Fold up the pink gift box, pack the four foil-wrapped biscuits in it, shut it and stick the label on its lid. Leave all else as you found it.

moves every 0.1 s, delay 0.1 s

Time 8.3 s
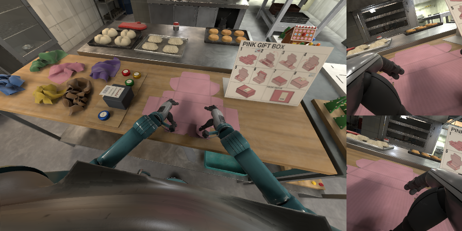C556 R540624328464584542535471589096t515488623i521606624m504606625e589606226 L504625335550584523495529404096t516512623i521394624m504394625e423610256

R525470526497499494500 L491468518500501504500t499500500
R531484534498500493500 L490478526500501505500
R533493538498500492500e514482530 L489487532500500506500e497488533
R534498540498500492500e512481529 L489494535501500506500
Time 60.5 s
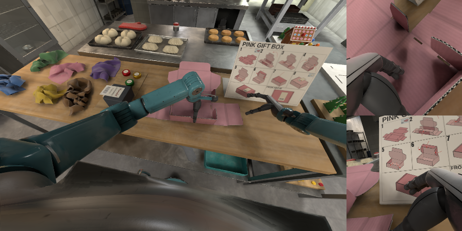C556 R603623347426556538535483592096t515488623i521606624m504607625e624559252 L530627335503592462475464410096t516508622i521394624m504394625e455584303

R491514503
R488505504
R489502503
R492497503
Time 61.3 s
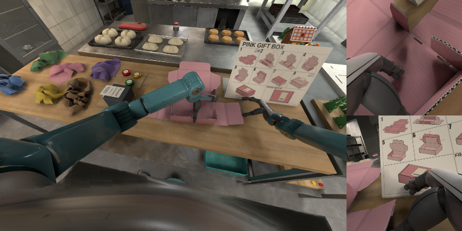C556 R597627348426554540537482591096t515488623i521606624m504607625e623563252 L530627335503592462475464410096t516508622i521394624m504394625e455583303

R485477507494493495500
R481477507493492493500 Lm500479496
R480480507493493492500t501500500
R487488506495496495500
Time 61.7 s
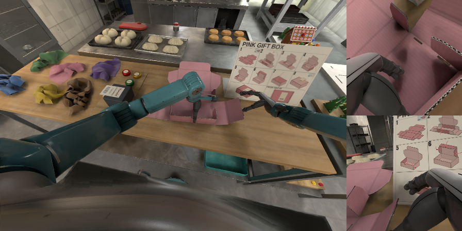C556 R591618349427562529527487595096t514488623i521606624m504607625e625552255 L530627335503592462475464410096t516508622i521394624m504394625e455583303

Rt502500500
Lm500479495
Rt503500500
hold
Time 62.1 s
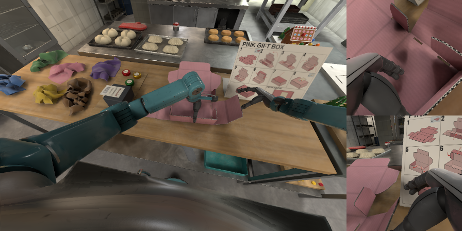C556 R588614350429566524523490597096t514488623i521606624m504607625e624546257 L530627335503592462475464410096t516508622i521394624m504394625e455583303

hold
Lm501478495
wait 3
Lm500478494
Rt501500499
Rt501499499
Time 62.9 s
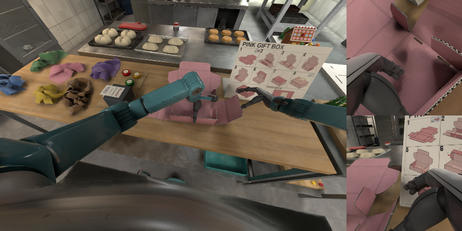C556 R588614350429566524523490597096t515488623i521606624m504607625e624546257 L530627335503592462475464410096t516508622i521394624m504394625e455583303

Rt502498499
Rt502497499
Rt501496498
hold
Lm500477495
Lt501499501
Rt501500500
Lm501477494
hold
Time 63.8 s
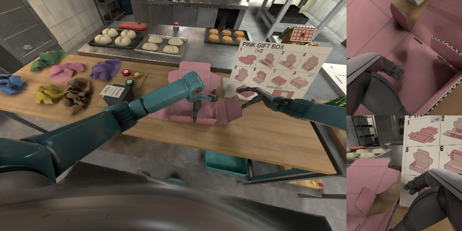C556 R588614350429566524523490597096t515484620i521606624m504607625e624546257 L530627335503592462475463410096t516509622i521394624m504394625e455583303

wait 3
R491491505
R482481508500500499500
R476479510
R475484511
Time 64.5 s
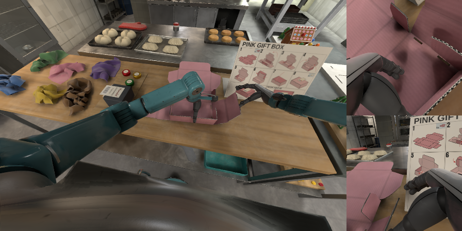C556 R583609351430567524523490597096t515483620i521606624m504607625e624544257 L530627335503592462475463410096t516509622i521394624m504394625e455583303

R473494513t502501500
R472506515498501500500
R477520516494501501500
R484531517491501501500
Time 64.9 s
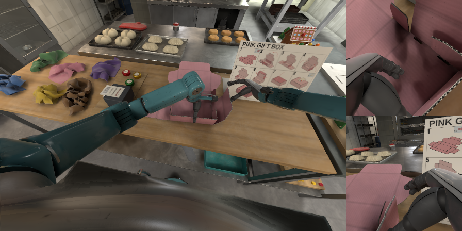C556 R571607356430567523524492597096t515483619i521606624m504607625e622543262 L530627335503592462475463410096t516509622i521394624m504394625e455583304

R490537516489501501500 Lm500478493
R493539514489500501500t500501501
R496538513492498500500
R496535513495497499500
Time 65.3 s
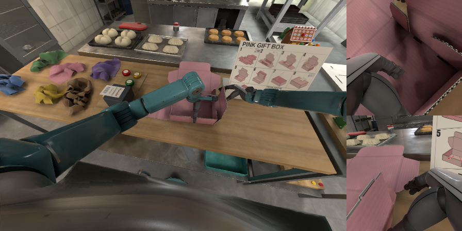C556 R567622361428568512523507597096t515483619i521606624m504607625e611544275 L530627335503592461475463410096t516509622i521394624m504393624e455583303

R496523513498494499500e475519515 Lm500478495
R495511513500492499500e479517511
R496505513501491499500e480517509
R495502511501491501500e482518506 Lm500479496
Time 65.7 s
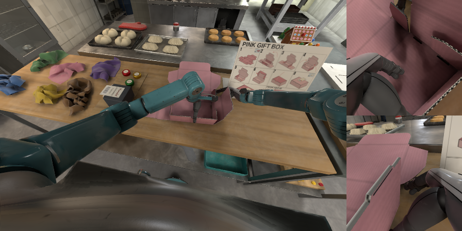C556 R565630365428570503513509599096t514482619i521606624m504607625e599552283 L530627335503592461475463410096t516509622i521394624m504393624e455584303

R496494505505496505500e502512496
R496485498509500509500e523504485 Lm500480496
R497479490508500512500i501502500 Lm500481496
R496479485503497512500t504500500i502504499 Lt500499500
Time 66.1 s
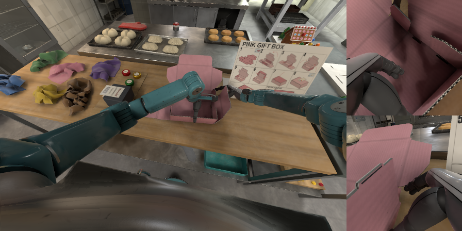C556 R564626365423563505507501600096t512484620i520603625m504607625e599557281 L530626335503592462475464410096t517509622i521394624m503392624e455583303

R494484486496494511500
R491489488489492510500t505499500i503505499 Lm501482497
R490493488485492508500i504504499 Lt499499500m502483497
R489494488483493506500e494493506
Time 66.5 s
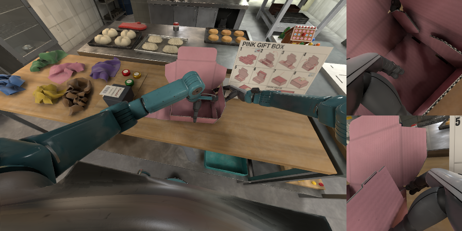C556 R562619358414551494499510599096t514484620i518608623m504607625e604554278 L530626335503593462476464410096t517509622i521394624m503392625e455583303

R487496486483494505500t503500500i505498501e495493505 Lm502484497
R486498485483495505500i505493503
R486500488488495503500i504489505m501496501 Lm503484497
Rt501500499i504483508 Lm503485497
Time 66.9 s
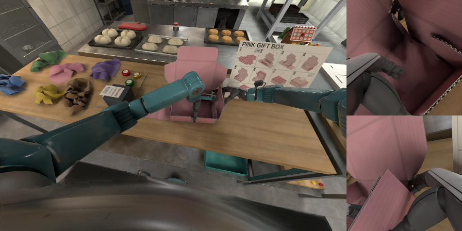C556 R560616353412543482495531595096t517484622i522620617m504607625e603551280 L529627335503593462476464410096t516508622i521394624m503392625e455583303

R489504496497495501500t501500499i502479509m500499500 L497515498
R488505496t500501500i502477509 Lm503485498
Ri501476509 Lm503486498
Rt499501501i500475509
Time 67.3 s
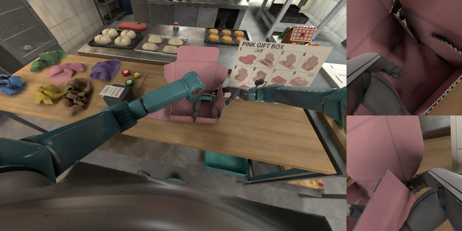C556 R560616353412543482496532595096t517484620i523616620m504606625e603549280 L529627335503593462476464410096t516508622i521394624m503392625e455583303

Rt499502501i500475508
Ri499478506 Lm504487498
Rt500502501i500481505
Rt500503502
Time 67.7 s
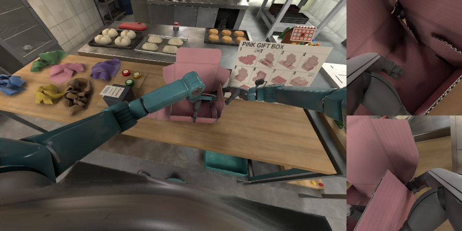C556 R561616353411543482496532595096t515485621i522602625m504606625e603549280 L529627335503593463476464410096t516508622i521394624m503392625e455583303

Rt500505502i499486503
Rt500507502i499489503 Lm504488498
Rt500507502i499490503 Lm505488498
Rt500506501i499491502
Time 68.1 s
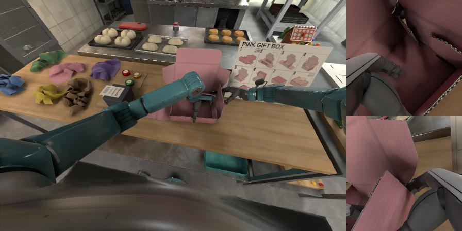C556 R561616353412543482496531595096t515489623i523601626m504606625e603549280 L529627335503593463476464410096t516508622i521394624m503392625e455583303

Rt500505501i498491502
hold
Rt501504502i498493502 Lm504489499
Ri498494501
Ri498495501
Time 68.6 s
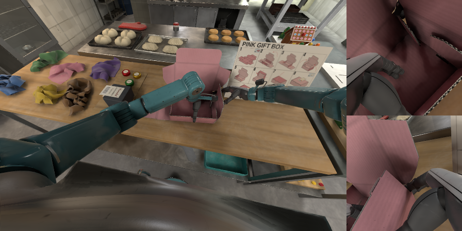C556 R561616353412543482495531595096t515492623i522601626m504606625e603549280 L529627336503593462477464410096t516508622i521394624m504393625e455583303

Rt501502500i498495501
Ri498496501
Rt500500499i498497500 Lm504489499
Ri498498500
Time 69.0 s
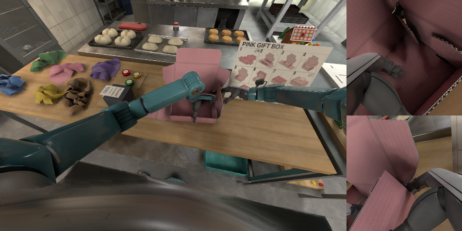C556 R560616353412543481495531595096t516493624i522601626m504607625e603549280 L529627336503593462476464410096t516508622i521394624m504393625e455583303

Rt500499500
Rt501500500i498499500m501499500 Lm504490499
Ri498500499
Ri498501499
Rt502500499i498502498m501498500
Ri498503498 Lm504490500
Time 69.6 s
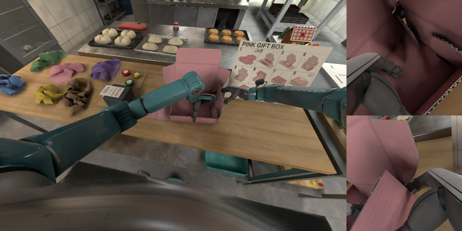C556 R560616353411543481495531595096t515493623i521602625m504608625e603550280 L529627336503593462476464410096t516508622i521394624m504393625e455583303

Rt502499499i498504498
R492507498499500500500t502500500i498505498m500496501
R500508501502506500500t502500500i498505497
R506509502505510498500i498506497 Lm504490499
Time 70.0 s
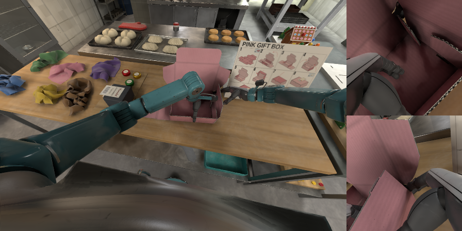C556 R560616353411543485498530596096t517491622i521602625m504607625e605549279 L529627336503593463476464410096t516508622i521394624m505393625e455583303

R511510503507513495500i498508496 Lm503491499
R515512505509513491500i498511495m500501500 Lm502491499
R516515508510511487500i498516494
R516520513508509484500i498520492 Lm500496501
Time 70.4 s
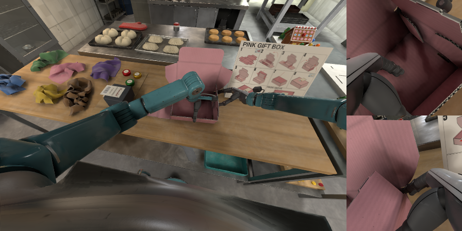C556 R562618355413549503513517598092t518491622i522592628m504605626e611550274 L530627336503593462475464410096t515508622i521394624m508388624e456583304

R515527518505507483500t499501500i497526490m500501500 Lm499499502
R514533520500505483500i496533488 Lt501500500m498502502
R513539520497503484500i496539487 Lm498504503
R502504502500500502500t497512504i496534489m500494500 L502503506499500500500m497507503
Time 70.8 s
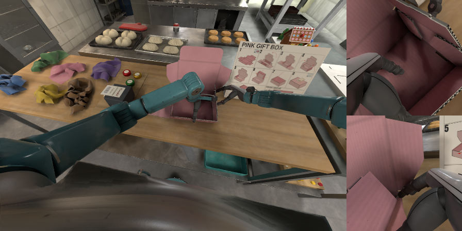C556 R564620362422562508517508598092t517487621i524582629m504606626e610551277 L530627336503593463475465410096t515508622i521394624m509384623e456584305

Rt498510504i496509495 Lm497508503
Ri500488505 L500503499m496505502
Rt501504501i501488506 Lm496505501
Ri502490504 Lm497506501
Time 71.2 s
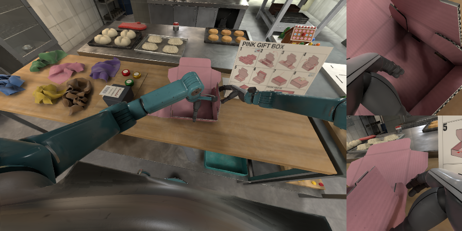C556 R563619359419559508516509598090t514499626i520608623m504600626e611551274 L530626336504593464475466409096t515509622i521394624m505391626e454584303

Rt503500500
R500502500t503499500 Lt502499500m498504500
Rt503498500
Rt503497499
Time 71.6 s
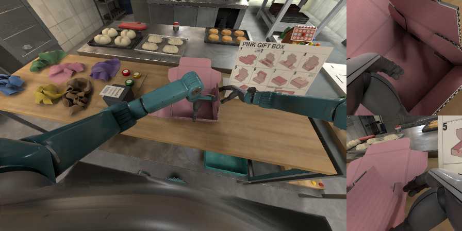C556 R563620359420559509517509598087t515499625i521600625m504600626e610551273 L530627336504593463475465410096t516509622i521394624m503395626e455584303

Rt502497499
Rt502497499
Rt502497499 Lm500501500
hold
Rt502499500 Lm501500500
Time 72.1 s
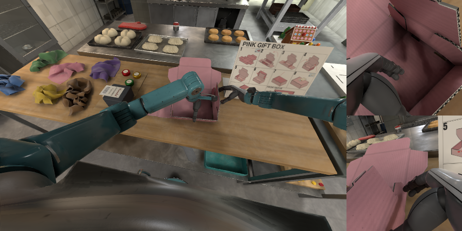C556 R563620359420559509517509598090t515495624i521600625m504600626e610551273 L530627336504593463475465410096t516509622i521394624m503395625e455584303

Rt502501501
Rt502502501
Lm500499500
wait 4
Lm500498501
hold
hold
Rt501502500 Lm501498500
hold
Lm501497500
hold
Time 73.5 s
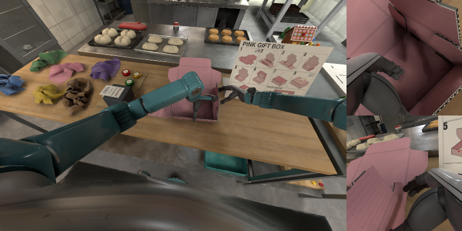C556 R563620359420559508517509598089t516496624i521600625m504600626e610551273 L530627336503593463475465410096t516509622i521394624m504395626e455584303

Lm501497500
Lm501497499
Lm501496499
Rt500501500
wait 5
Lm500496500
hold
hold
hold
Rt501501501
hold
Rt501501500
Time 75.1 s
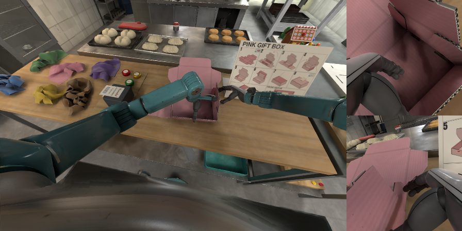C556 R563620359420559508517509598089t516497624i521600625m504600626e610551273 L530627336503593463475465410096t516509622i521394624m504394625e455584303

hold
hold
Lm501495499
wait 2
Lt500499501
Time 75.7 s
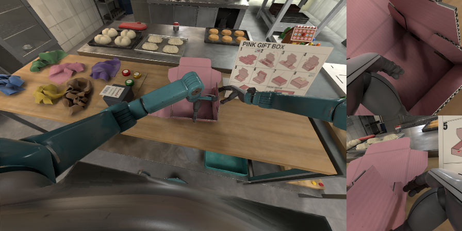C556 R563620359420559508517509598088t516497624i521600625m504600626e610551273 L530627336503593463475465410096t516509622i521394624m504394625e455584303

hold
hold
hold
hold
Lm500496500
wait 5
Lm501496500
hold
hold
hold
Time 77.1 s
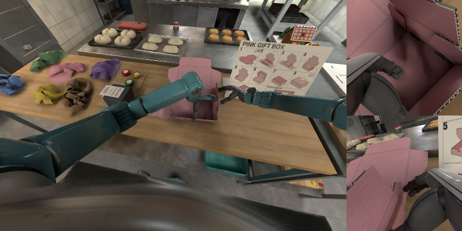C556 R563620359420559508517509598088t516497624i521600625m504600626e610551273 L530627336503593463475465410096t516509623i521394624m504394625e455584303

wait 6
Rt502501501
hold
hold
Rt501500500
hold
Lt501498500
R502500501t500504501i500494500m500495500 L502505500497497501500
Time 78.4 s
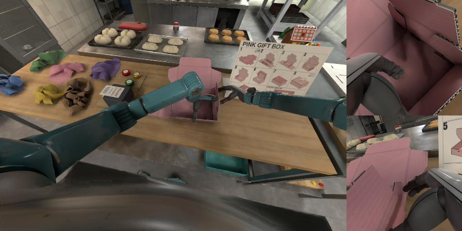C556 R563620359420559508517509598088t516497625i521600625m504600626e610551273 L530627336503593463475465410096t516509623i521394624m504394625e455584303

R505500500t499509500i500489500m500490500 L504509501494492501500
R514498498t499509500i500489500m500489500 L505513501492491501500t502499500
R524497496t500507499i500489500m500488500 L503516500492494501500
R531491492t501507499i500489500m500488500 L502517499492498502500t508499501
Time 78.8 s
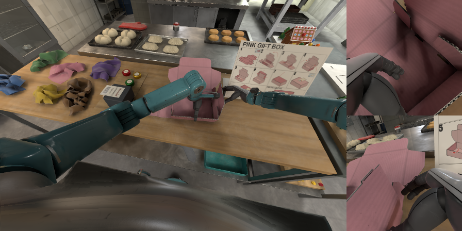C556 R568619358420559509517509598069t514505625i521588626m504590626e612550273 L531627337507591460483462409096t510509622i521394624m505396625e458583303

R534484486t501508500i500489500m500488500 Lt510498501m499492500
R532477479t500510500i500488500m500488500 Lm499490500
R525472474t500510500i500495500m500494500 Lt511497501m498488500
R516469470t500509500i500495500m500494500
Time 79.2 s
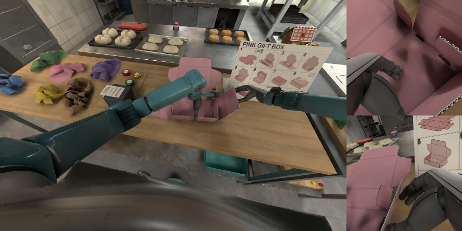C556 R580611351420559509517508598044t515515625i521574626m504575626e619544265 L531627338506591459483461410096t510511621i521394624m505399624e459582303

R511468469t500502499i500496499m500497499 Lm498487501
R508468468t501511498i500488498m500493498 Lt511498501m498486501
R507468468t500503500i500499500m500499500 Lm498485501
R506476476t500507499i500497500m500498500 Lt512498501m498484500
